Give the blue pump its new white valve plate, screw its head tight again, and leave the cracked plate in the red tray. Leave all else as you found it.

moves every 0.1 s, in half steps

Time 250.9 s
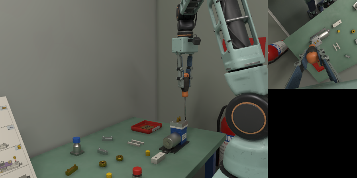C508 R553532495500600500417499444030e553450409

hold
R502500501
R497496501501492498500
R496494499501452498500
R499496497500408500500
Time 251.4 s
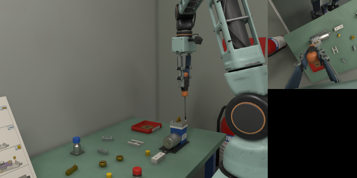C508 R552531495500600500427500432030e554450409

R498498493500386500500
R501498492500384500500
R501500492500382500500
R504500495497384501500
R506500496497382501500
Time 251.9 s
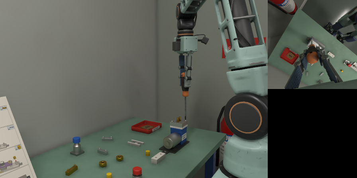C508 R553531494500600500537500407030e558449407

R504500495500384500500
R504500495500382500500
R505500498500384500500
R506500500500384500500
R508500501500382500500
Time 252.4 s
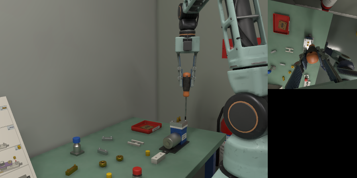C508 R554531493500600500600500492030e561448407

R507498503500382500500
R504500501501382498500
R503500503501384498500
R503500508498384499500
R501500509498384499500
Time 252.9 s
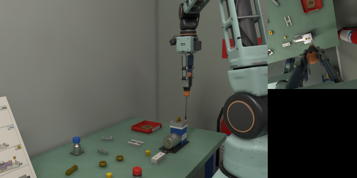C508 R556531494500600499552500586030e562448408

R500500506500382500500
R501498503502382501500
R498500506500382500500
R496500505500382500500
R496500505500390500500
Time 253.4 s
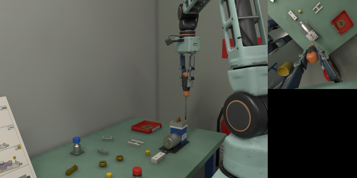C508 R555531496500600500447500585030e563449410

R497502503500432500500
R499506502
R500506500500496500500
hold
hold
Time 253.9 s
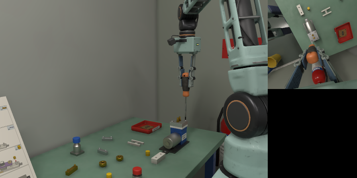C508 R555531496500600500430500572030e563449410

hold
R503508499500540500500
R503510497500580500500
R504510495500596500500
R502510494500596500500
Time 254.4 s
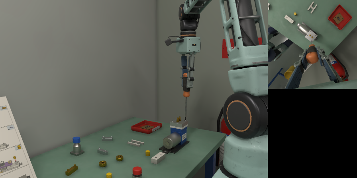C508 R555532495499600501479499598030e563448409

R501510498498596499500
R499510497498596499500
R500510494500598500500
R500508496500598500500
R498508495500598500500
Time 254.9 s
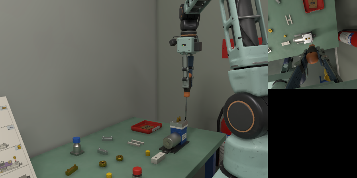C508 R555532494500600500563500577030e562448408

R497508497500598500500
R497508497500596500500
R494508498500598500500
R494508498500598500500
R494508500500598500500
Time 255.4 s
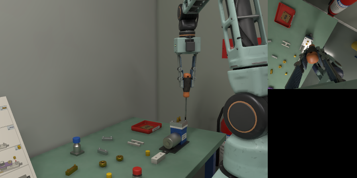C508 R554532493500600500600500508030e561448407

R495508502500598500500
R495508502500596500500
R496508500502598501500
R497508503502598501500
R497508503502596501500
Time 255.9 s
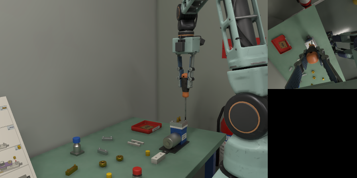C508 R553532493500600500561500421030e560448407

R496508505500596500500
R497508507500598500500
R497508507500598500500
R497508503503598499500
R499508504503598499500e484502498
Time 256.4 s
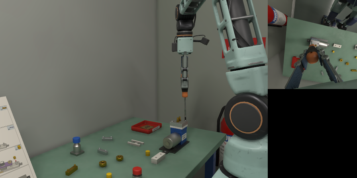C508 R552532494500600500476500403030e557449408

R502508505502596501500
R502506507500596500500
R503506508500596500500
R501506503503590499500
R502506501503558499500
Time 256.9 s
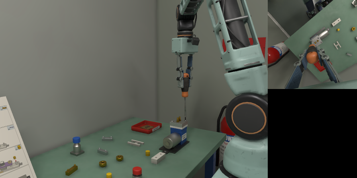C508 R553532495500600500412500453030e553450409

R499506502501522498500
R501506503500506500500
hold
hold
R500500500
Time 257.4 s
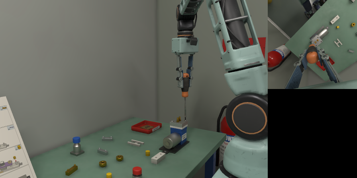C508 R553532495500600500410500457030e553450409

R501496503500492500500
R500494500500452500500
R495496496501408498500
R498498495500388500500
R499500491500382500500
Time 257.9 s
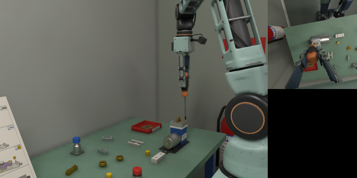C508 R552531495500600500458500409030e555449408

R498500493498382499500
R500500494498384499500
R503500497497384501500
R507500494499384502500
R506500496500382500500
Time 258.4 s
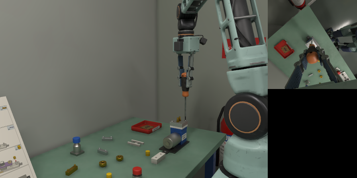C508 R553531493499600500563500422030e559448407

R506500496500384500500
R507500498500382500500
R507500498500382500500
R506498500500384500500
R502500505499382497500
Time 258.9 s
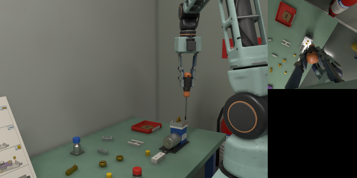C508 R555531493500600500598500522030e561448407

R503500503501382498500
R505500504500384500500
R505498504500384500500
R502500507500382500500
R502500507500382500500
